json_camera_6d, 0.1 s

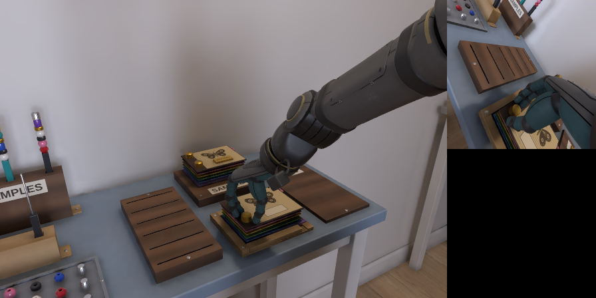R 41 111 589, 3 92 40, -77 -24 60, 25, tips 13 20 105, 20 58 106, 5 58 105. Base. Camera 399, -2 -92 -40
{"arm": {"position": [0.041, 0.111, 0.589], "rotation": [-0.642, 0.323, -0.695, -0.766, -0.236, 0.598], "gripper": 0.025, "thumb": [0.013, 0.020, 0.105], "index": [0.020, 0.058, 0.106], "middle": [0.005, 0.058, 0.105]}, "base": [0.000, 0.000, 0.000]}

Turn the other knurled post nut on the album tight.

{"arm": {"position": [0.039, 0.111, 0.589], "rotation": [-0.148, 0.401, -0.904, -0.989, -0.040, 0.144], "gripper": 0.026, "thumb": [0.013, 0.020, 0.105], "index": [0.020, 0.059, 0.106], "middle": [0.005, 0.058, 0.105]}, "base": [0.000, 0.000, 0.000]}
